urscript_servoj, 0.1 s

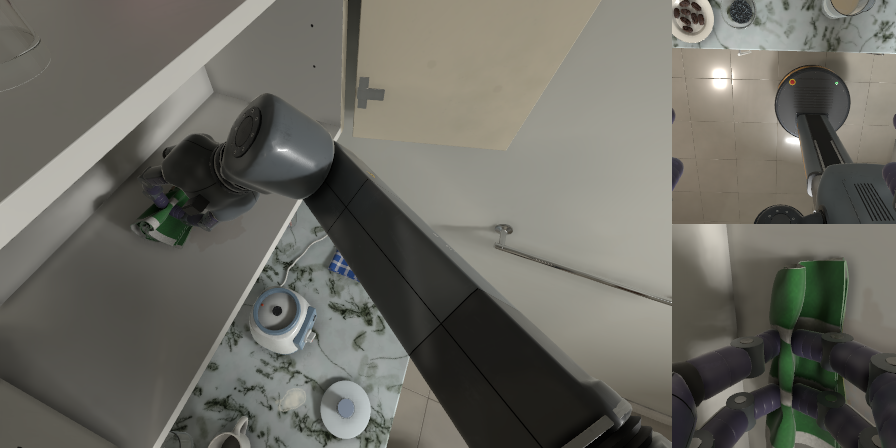R joints 135 -9 135 77 83 44 -67, 901 -431 1469, 77 0 -64, -64 0 -77, 1, tips 22 -8 176, 22 13 175, -22 11 174, -22 -9 175. L joints 5 134 33 98 -36 111 -59, 377 235 1616, 0 0 -100, 0 -100 0, 151, tips 22 88 176, 22 -88 176, -22 -88 176, -22 88 176. Torso joints 832. Camera 566 -248 1852, 20 -50 -85, -93 -37 0
servoj([2.3549, -0.1634, 2.3609, 1.3420, 1.4553, 0.7694, -1.1635]) # right
rq_move(253) # right
set_thumb([0.022, -0.008, 0.176]) # right
set_index([0.022, 0.013, 0.175]) # right
set_middle([-0.022, 0.011, 0.174]) # right
set_ring([-0.022, -0.009, 0.175]) # right
servoj([0.0922, 2.3456, 0.5775, 1.7088, -0.6262, 1.9438, -1.0327]) # left
rq_move(0) # left
set_thumb([0.022, 0.088, 0.176]) # left
set_index([0.022, -0.088, 0.176]) # left
set_middle([-0.022, -0.088, 0.176]) # left
set_ring([-0.022, 0.088, 0.176]) # left
set_torso([0.832])

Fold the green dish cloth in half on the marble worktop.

servoj([2.3108, -0.1731, 2.3293, 1.3153, 1.5016, 0.7814, -1.1654]) # right
rq_move(255) # right
set_thumb([0.022, 0.024, 0.156]) # right
set_index([0.022, -0.029, 0.149]) # right
set_middle([-0.022, -0.029, 0.150]) # right
set_ring([-0.022, 0.031, 0.149]) # right
servoj([0.0870, 2.3480, 0.5772, 1.7059, -0.6271, 1.9418, -1.0359]) # left
